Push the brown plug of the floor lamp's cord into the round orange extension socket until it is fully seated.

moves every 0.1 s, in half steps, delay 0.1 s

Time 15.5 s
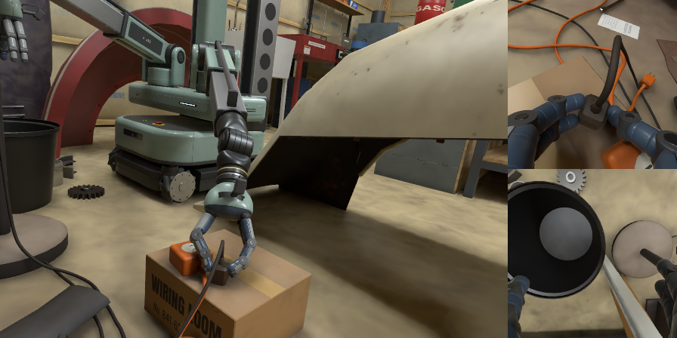C514 R337501486500600500574500433126t500425646i512574647m488574647e346446508 L497577376502571429402487484023t500522644i512485646m488478646e491526443

Lt500462478m500531486
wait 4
L500486500
L500476500500498502500
L502466502498492518500
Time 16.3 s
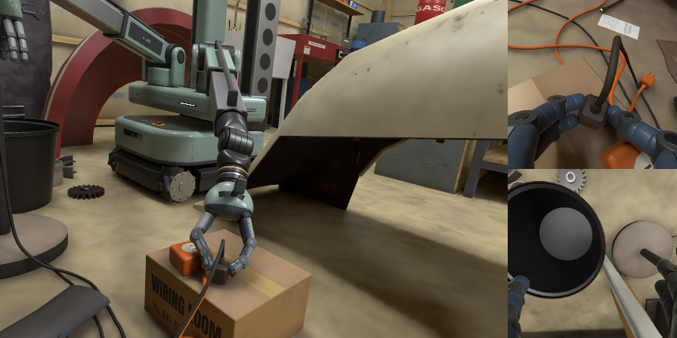C514 R337501486500600500574500433126t500425646i512574647m488574647e346446508 L497576376502571429402487484023t500522644i512485646m488478646e491526443

L501464504499486536500
L503462507498480551500
L502462509496478558500
L504462511496476560500
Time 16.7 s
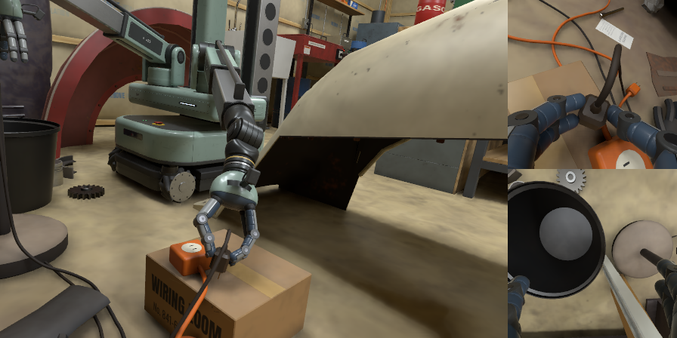C514 R337501486500600500574500433126t500425646i512574647m488574647e346446508 L497570377491569428411463475023t500522644i512485646m488478646e496521444

L503466513496476560500
L502470511495478552500
L502476509495482542500
L501484506497490526500
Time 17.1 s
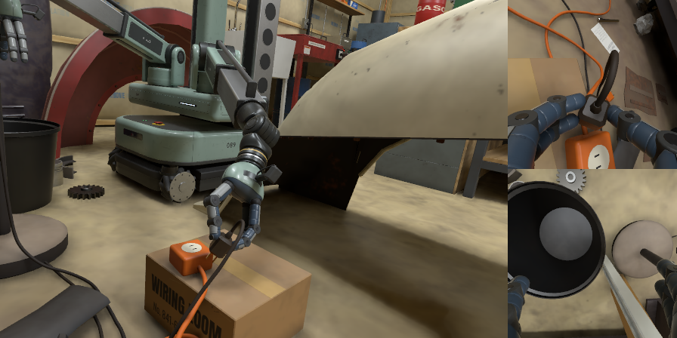C514 R337501486500600500574500433126t500425646i512574647m488574647e346446508 L497565379481563425429438466023t500522644i512485646m488478646e502520447

hold
hold
hold
Lt500462479i500532482
hold
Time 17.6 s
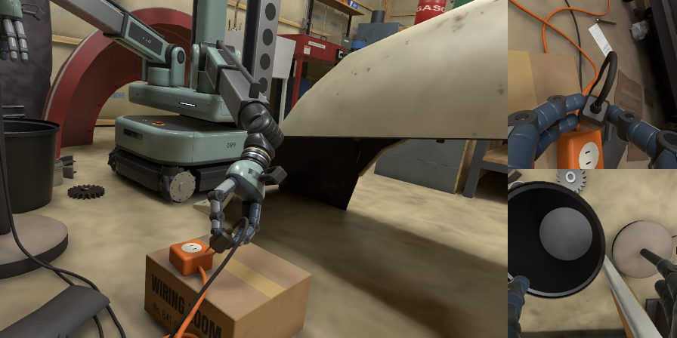C514 R337501486500600500574500433126t500425646i512574647m488574647e346446508 L497564379478561424435432465023t500522644i512485646m488479646e504520449

L498494502499506496500
L493490503496516489500
L489486506492528478500
L484482509490540471500
L479482512489548465500
